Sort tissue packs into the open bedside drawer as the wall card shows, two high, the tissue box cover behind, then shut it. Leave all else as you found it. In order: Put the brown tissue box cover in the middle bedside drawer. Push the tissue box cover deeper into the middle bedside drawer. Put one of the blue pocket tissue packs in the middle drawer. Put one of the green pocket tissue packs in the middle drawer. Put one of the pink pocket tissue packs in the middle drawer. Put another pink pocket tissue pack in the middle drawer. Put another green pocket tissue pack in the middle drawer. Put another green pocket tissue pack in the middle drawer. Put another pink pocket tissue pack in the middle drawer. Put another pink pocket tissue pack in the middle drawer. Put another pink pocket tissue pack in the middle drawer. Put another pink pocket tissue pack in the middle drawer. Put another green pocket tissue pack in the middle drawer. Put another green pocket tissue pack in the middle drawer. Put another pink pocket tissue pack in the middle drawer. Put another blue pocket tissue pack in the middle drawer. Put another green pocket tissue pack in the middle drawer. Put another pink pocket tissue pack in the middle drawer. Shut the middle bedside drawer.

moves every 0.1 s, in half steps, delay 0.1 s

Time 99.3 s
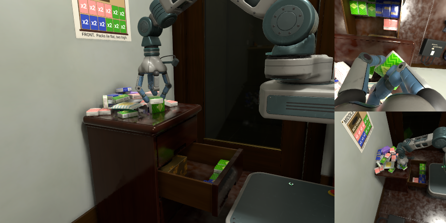C514 R485538475500600500405500468037t500472658i477500597m500528658r515500629e536440437

R604500523500482500500e561476495
R608502523500480500500e561474497
R608508527500480500500e556476503
R605520529500480498500e550486506
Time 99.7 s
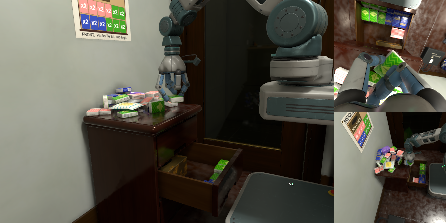C514 R505538480499600500410499456037t500472658i477500597m500528658r515500629e548435436

R601536528500478498500
R593550529502476498500
R579568532502476498500
R565582530500476500500
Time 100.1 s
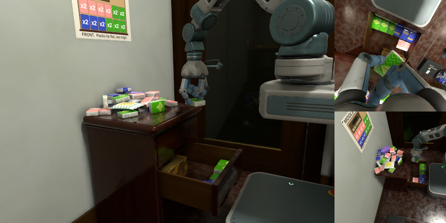C514 R526546486499600500419499442037t500472658i477500597m500528658r515500629e557434440

R549594530500476500500
R533600526502478500500e496560554
R519606522502480500500
R512608522502480500500
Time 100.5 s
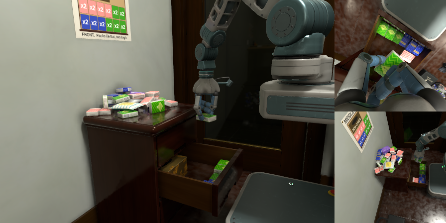C514 R537565492499600500430499429037t500472658i477500597m500528658r515500629e557443451

R507610523502480500500
R505608523502482500500
R504608521502484500500e487592543
R500606518502486500500e488592535
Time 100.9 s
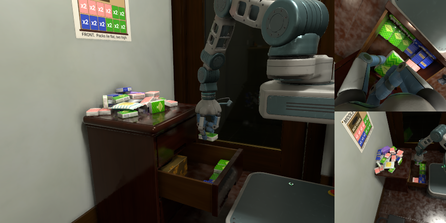C514 R540588496499600500441499419037t500472658i477500597m500528658r515500629e554460464

R496600514504490500500e486588529
R490594513e485582524
R489588509
R489584507
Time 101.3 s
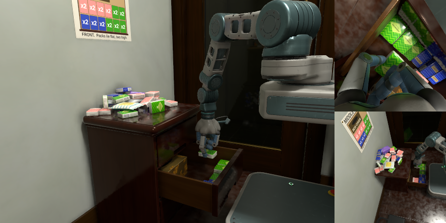C514 R539609500499600500447500415037t500472658i477500597m500528658r515500629e551479470

R492572503
R496560502
R502544498
R506528497
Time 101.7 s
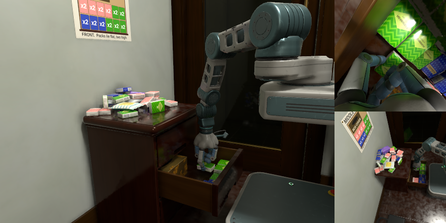C514 R538625500499600501447500415037t500472658i477500597m500528658r515500629e548493474

R504514497
hold
Re507504495
hold
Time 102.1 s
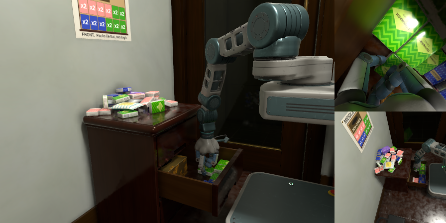C514 R539629500499600501447501415037t500472658i477500597m500528658r515500629e549497474

hold
Rt500488499m500508499
Rt500487499
Rm500509500
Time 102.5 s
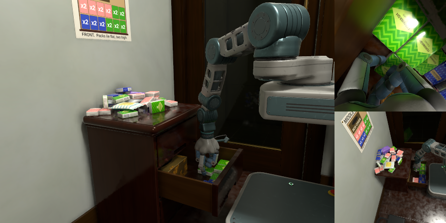C514 R539629500499600501447501415040t500470658i477500597m500529658r515500629e549497474

Rm500508500
hold
hold
hold
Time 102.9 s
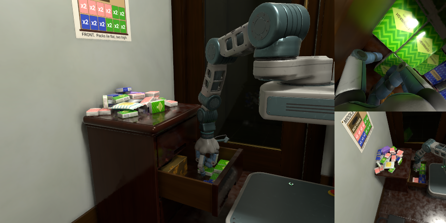C514 R539629500499600501447501415061t500459657i477500597m500539657r515500629e549497474

hold
hold
R502484500500498500500
R504466498500494500500
R508436497500490502500
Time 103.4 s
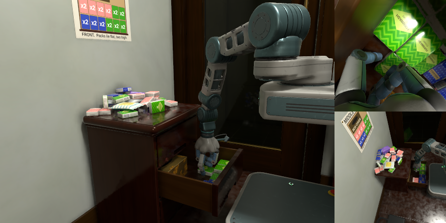C514 R539627500499600501448501415063t500459657i477500597m500541657r515500629e549496474

R511412493502488502500
R511396493502486502500
R511392491500484502500
R509390493500484502500e529408461
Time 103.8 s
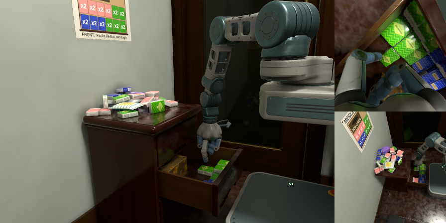C514 R541608499497600503456501410063t500459657i477500597m500541657r515500629e552479471

R507390491500484500500e526408453
R503390490502484500500
R499392490500486500500e515408459
R497388492500484502500e517412460
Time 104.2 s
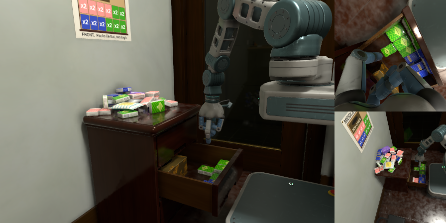C514 R542585497496600504466503406063t500459657i477500597m500541657r515500629e557460462

R497390490500484502500e520418454
R497390490500484502500
R495390489500484502500
R493390491500484502500
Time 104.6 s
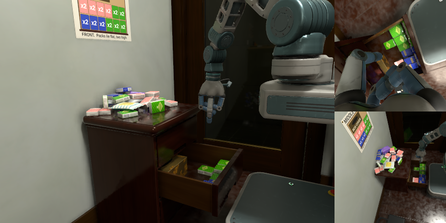C514 R542562495493600505477503403063t500459657i477500597m500541657r515500629e562442452

R489390491502484500500
R480392496502482500500
R466396500500482502500
R447406508500480502500
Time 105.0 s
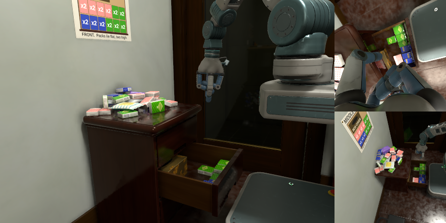C514 R538539493492599506489505401063t500459657i477500597m500541657r515500629e566429439

R430418514502478502500e488494484
R415438522502478502500e475508503
R404456527502480502500
R395476532502482502500
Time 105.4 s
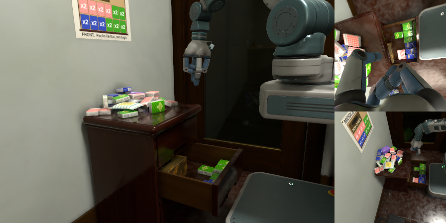C514 R523523496489599506504507400063t500459657i477500597m500541657r515500629e564427435

R393488531502484504500
R395496534502484504500
R395500534502484502500
R393502533504484502500
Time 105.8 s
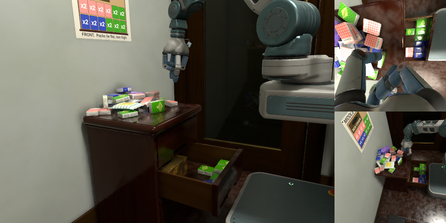C514 R501521503487599506516508402063t500459657i477500597m500541657r515500629e552432443

R393500535503484504500
R395500536503486504500e438546547
R395502536502486504500
R393502531502484504500
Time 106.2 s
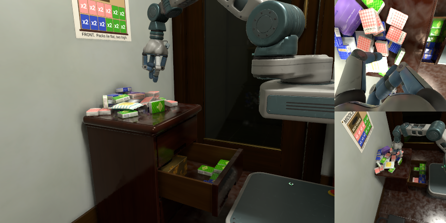C514 R479521510486599506527509404063t500459657i477500597m500541657r515500629e538441454

R395502536503484504500
R397500534503486504500
R406500531503486504500
R428500526502490504500
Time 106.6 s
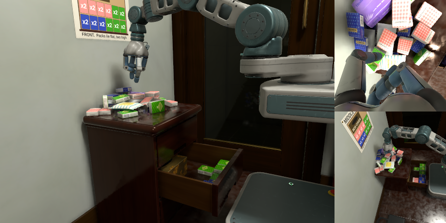C514 R457521517484599505538511408063t500459657i477500597m500541657r515500629e524451466

R452500516502494504500
R477500509
R492500503500498504500
hold
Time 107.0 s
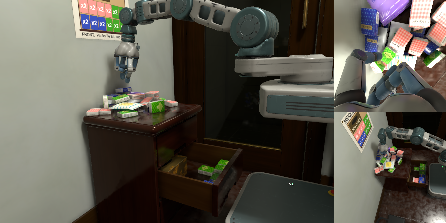C514 R448521520483598505541512410063t500459657i477500597m500541657r515500629e517457474

hold
R500500500500500500500
hold
hold
R496514502500498500500
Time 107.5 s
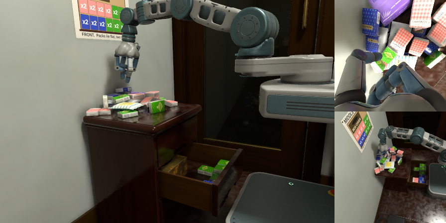C514 R448521520482598505542512410063t500459657i477500597m500541657r515500629e518457474

R490532503498496498500
R483556508495492495500
R480574512495490495500
R483576510494492497500
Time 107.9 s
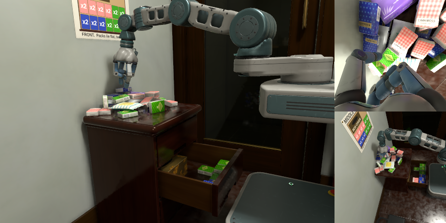C514 R446529521484599502545509411063t500459657i477500597m500541657r515500629e516461478

R483564504496494500500
R490546503
R494534501
R496516500
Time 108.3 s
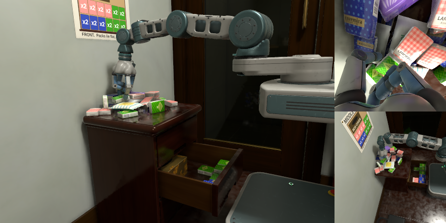C514 R443542522485599499549507413063t500459657i477500597m500541657r515500629e513471484

hold
R500500500
hold
hold
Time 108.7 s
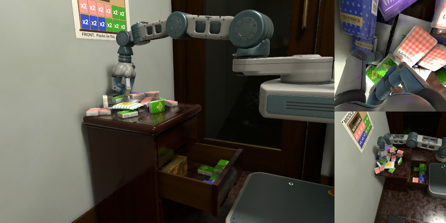C514 R443543522485599499549507413063t500459657i477500597m500541657r515500629e513472484

hold
hold
Rt500515500m500492501
hold
Rm500491501
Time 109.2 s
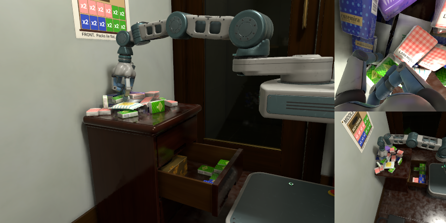C514 R443543522485599499549507413054t500466657i477500597m500538658r515500629e513472484

Rm500490499
hold
Rt500501500
hold
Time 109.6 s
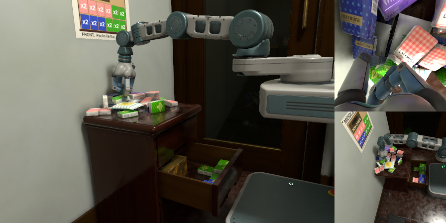C514 R443543522485599499549507413039t500473657i477500597m500530658r515500629e513472484

hold
hold
hold
R502486500e502502498
R502470498e504492497
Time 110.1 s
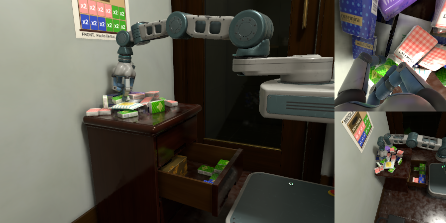C514 R443543522485599499549507413038t500472658i477500597m500529658r515500629e513472484

R509448495
R515436492
R518444488
R517462490
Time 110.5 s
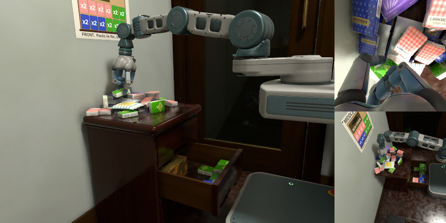C514 R444534521484599500548507413038t500472658i477500597m500529658r515500629e514467483

R511482493
hold
hold
hold
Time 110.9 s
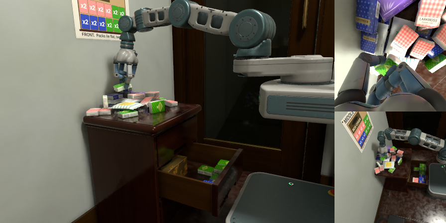C514 R447528520485599500548507413038t500472658i477500597m500529658r515500629e516462480

hold
hold
R515500494500502500500
R532500486500506500500
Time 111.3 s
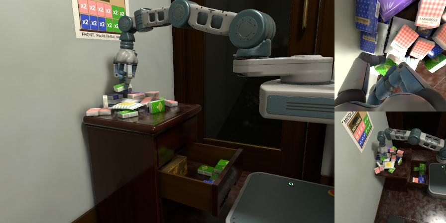C514 R446529520485599500549507413038t500472658i477500597m500529658r515500629e516462480

R556498470500512500500
R579498461500518500500
R596498455500520500500
R601498452500522498500
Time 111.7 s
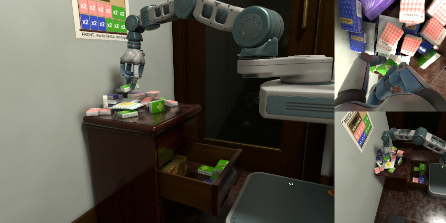C514 R457529514484599500541507409038t500472658i477500597m500529658r515500629e522455469

R601500452498522498500
R601498450498522498500
R602500452498522498500
R601500452498520498500
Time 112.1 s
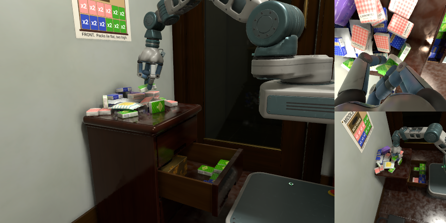C514 R478529504484599502527507404038t500472658i477500597m500529658r515500629e537443453

R601500452498520498500e567464444
R601500452498522498500
R601504452498522498500
R598512453498524498500
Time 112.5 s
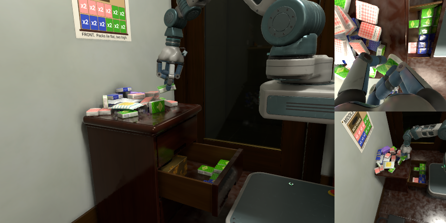C514 R500529494484599504512506401038t500472658i477500597m500529658r515500629e552434441

R594528455498526498500
R590542456498528498500
R579564465498528498500
R564580473498528498500
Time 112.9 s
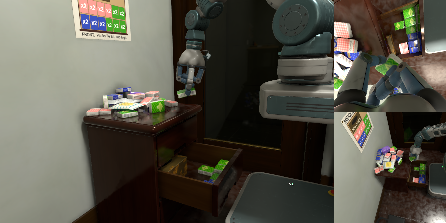C514 R520534484485599506493505400038t500472658i477500597m500529658r515500629e563428432

R545596481496528500500
R529602489498526500500
R516608498500524500500
R508608501500522500500
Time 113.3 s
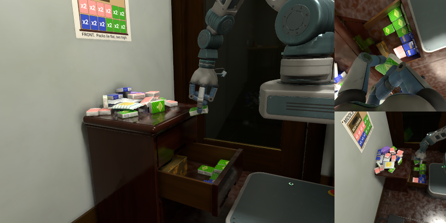C514 R530554480487599507473503404038t500472658i477500597m500529658r515500629e563433438

R502608504500522500500
R499610506500522500500
R498610504500520500500
R497610506500520500500e466588546
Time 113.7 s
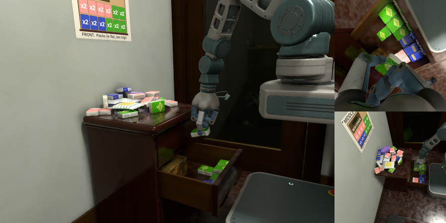C514 R531577481488599508458502409038t500472658i477500597m500529658r515500629e555447450

R497608506500518500500e473594537
R495604505500516502500
R493598507502510502500
R491594507502504500500
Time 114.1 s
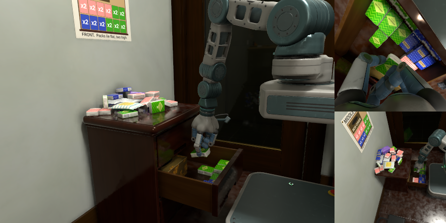C514 R531600481490599508446501416038t500472658i477500597m500529658r515500629e548466459

R491588505502502500500
R491580505
R496570503
R498558500
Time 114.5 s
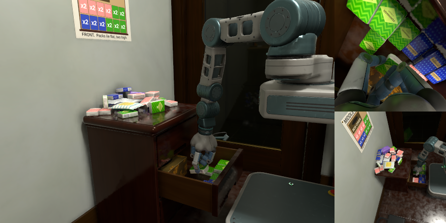C514 R529619483490599509444502417038t500472658i477500597m500529658r515500629e544484464

R502542498
R506528497e504528498
R506514497e506514497
Re505506495
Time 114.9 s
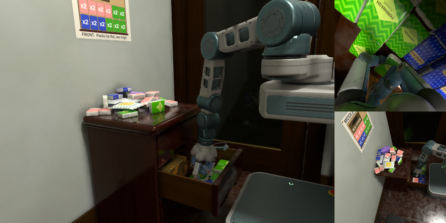C514 R530629482490599509444502417038t500472658i477500597m500529658r515500629e544493465

hold
hold
hold
Rt500488500m500509500
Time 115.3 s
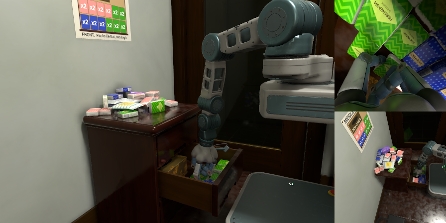C514 R530629482489599509444502417037t500472658i477500597m500529658r515500629e544494465

Rt500487500
Rm500509500
Rm500507500
hold
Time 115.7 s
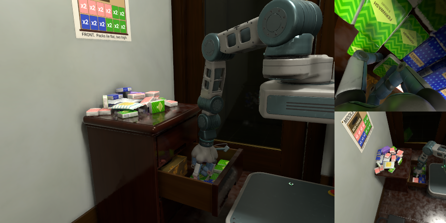C514 R530629482489599509444502417057t500461658i477500597m500536658r515500629e544494465

hold
hold
hold
hold
R496498502505498493500
